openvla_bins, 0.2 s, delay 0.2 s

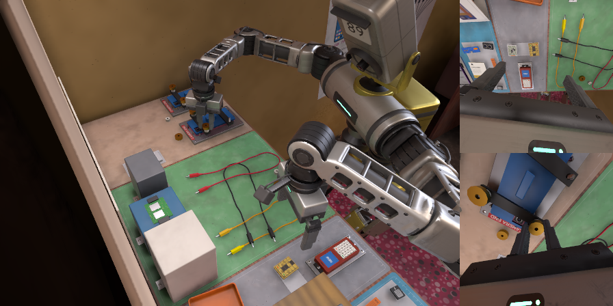R -80 -95 1125, 0 70 71, 97 16 -16, 26. L 130 134 677, 1 70 71, -27 -68 68, 110. Base. Camera 794, -1 -70 -71

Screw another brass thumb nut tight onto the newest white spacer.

128 128 129 127 68 67 84 128 128 128 128 128 128 255 128 128 128
